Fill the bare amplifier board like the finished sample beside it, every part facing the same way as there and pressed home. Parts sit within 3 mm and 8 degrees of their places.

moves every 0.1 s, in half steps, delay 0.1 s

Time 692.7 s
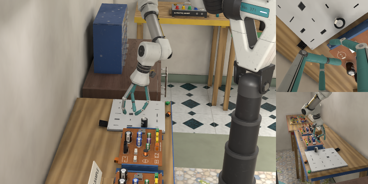C527 R499738670476597501530508405057t500546664i525515699m475515699e516616742

R606510592510460487500
R619512579508458486500
R626516566508454486500e523458516
R626520558507448483500e504466500
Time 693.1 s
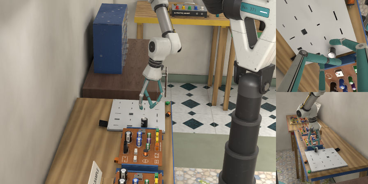C527 R517740686483598500553510416057t500546664i525515699m475515699e526606750

R625528550506440481500e489478491
R608534545506436478500
R583540545503436479500
R553544539501448482500
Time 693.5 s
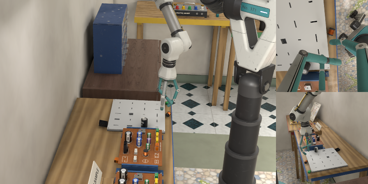C527 R537745695493600500580505440057t500546664i525515699m475515699e525603749

R528548532501468489500
R511540522
R505524512501496498500
R502510504
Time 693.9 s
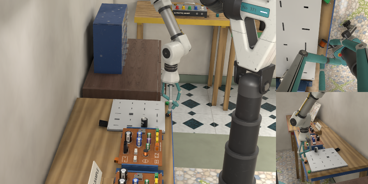C527 R543753701499600500590500456057t500546664i525515699m475515699e523606748

hold
hold
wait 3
R499498497
R500498496
